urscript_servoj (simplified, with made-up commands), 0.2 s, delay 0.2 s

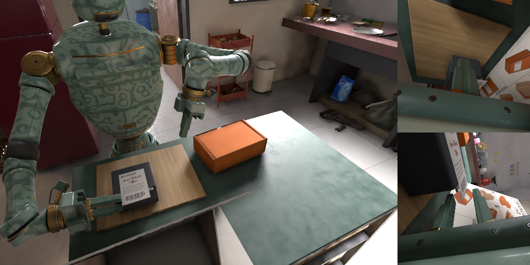R joints 60 23 -34 58 147 -89 33, 623 -91 908, 4 99 -14, 1 14 99, 30. L joints 97 47 -72 111 126 -102 7, 502 146 983, 11 -33 -94, 99 5 10, 0. Torso joints 240. Base. Camera 1032 -20 1412, -73 30 -61, 40 92 -2
right: servoj([1.0500, 0.4011, -0.6015, 1.0188, 2.5583, -1.5551, 0.5725])
right: rq_move(185)
left: servoj([1.6974, 0.8191, -1.2600, 1.9372, 2.2005, -1.7769, 0.1309])
left: rq_move(255)
set_torso([0.240])
set_base([0.000, 0.000, 0.0000])

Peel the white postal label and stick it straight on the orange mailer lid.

right: servoj([1.0384, 0.3482, -0.6025, 1.0089, 2.5205, -1.5024, 0.5449])
right: rq_move(254)
left: servoj([1.6964, 0.8182, -1.2603, 1.9365, 2.1998, -1.7765, 0.1305])
set_base([0.000, 0.000, -0.0002])
